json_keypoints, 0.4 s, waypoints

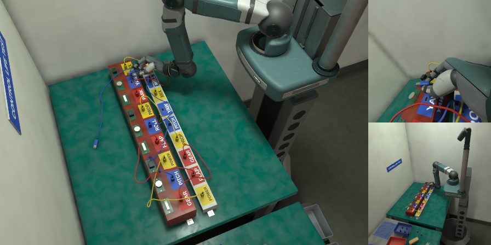R 503 -279 107, 96 3 -28, 3 -100 0, 1, tips 16 36 124, 17 59 125, 6 45 63. Base. Camera 689 729 1226, -21 -51 -83, -92 38 0
{"arm": {"points": [387.7, -283.2, 140.0, 502.6, -268.9, 106.9, 503.3, -289.8, 106.8], "thumb": [15.9, 35.9, 123.8], "index": [16.6, 59.0, 124.9], "middle": [6.4, 44.7, 63.1]}, "base": [0.0, 0.0, 0.000]}

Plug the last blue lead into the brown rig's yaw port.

{"arm": {"points": [394.9, -282.3, 160.8, 503.5, -269.2, 110.4, 505.2, -289.0, 113.1], "thumb": [15.9, 47.9, 119.8], "index": [17.6, 47.0, 120.9], "middle": [6.3, 44.7, 62.9]}}
